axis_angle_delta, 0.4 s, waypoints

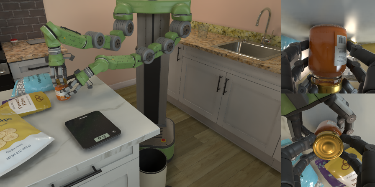R 643 -432 1021, 0 0 -100, 97 24 0, 43, tips 20 -29 146, 18 29 146, -18 29 146, -18 -29 146. L 641 -427 963, 49 -74 -46, 83 56 -1, 60, tips 19 37 146, 18 -39 146, -18 -40 146, -18 37 146. Camera 1594 116 1479, -88 -11 -47, -13 99 0

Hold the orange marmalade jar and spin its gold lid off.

right position: 0.0 0.0 0.2; rotation: 0.01 0.01 1.00 50.1; gripper: 2.8; thumb: -0.1 2.8 -1.1; index: 0.1 -3.9 -1.7; middle: 0.1 -3.8 -1.6; ring: 0.1 3.9 -1.7
left position: 0.0 0.0 0.0; rotation: -0.54 -0.74 -0.41 0.3; gripper: 4.6; thumb: 0.0 -2.8 -0.8; index: 0.0 4.3 -1.5; middle: 0.0 4.3 -1.5; ring: 0.0 -4.1 -1.4
